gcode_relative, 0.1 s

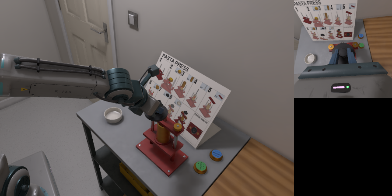R 552 -61 1167, 65 12 -75, 18 -98 -1, 26. Camera 240 -465 1641, 43 63 -65, 84 -55 2

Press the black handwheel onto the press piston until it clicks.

G91 G1 X0.0 Y0.0 Z0.0 A0.0 B0.0 C0.0 S13.3
